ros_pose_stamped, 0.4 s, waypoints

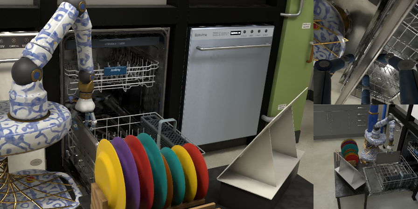R 334 167 462, -4 0 -100, 100 -1 -4, 56, tips 0 -36 146, 31 18 146, -31 18 146. Base. Camera -203 -1510 1264, 45 82 -36, 89 -46 6
pose: {position: {x: 0.3341, y: 0.1666, z: 0.4619}, orientation: {x: -0.712, y: -0.702, z: 0.012, w: 0.016}}
gripper: {position: 0.0559}
thumb: {thumb_x: 0.0000, thumb_y: -0.0356, thumb_z: 0.1464}
index: {index_x: 0.0312, index_y: 0.0180, index_z: 0.1462}
middle: {middle_x: -0.0313, middle_y: 0.0183, middle_z: 0.1464}
base: {forward: 0.0000, left: 0.0000, turn_left: 0.000}

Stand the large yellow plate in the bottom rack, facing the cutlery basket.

pose: {position: {x: 0.3391, y: 0.1629, z: 0.5120}, orientation: {x: -0.712, y: -0.702, z: 0.012, w: 0.015}}
gripper: {position: 0.0525}
thumb: {thumb_x: 0.0000, thumb_y: -0.0336, thumb_z: 0.1464}
index: {index_x: 0.0292, index_y: 0.0170, index_z: 0.1462}
middle: {middle_x: -0.0287, middle_y: 0.0162, middle_z: 0.1463}
base: {forward: -0.0001, left: -0.0001, turn_left: 0.000}
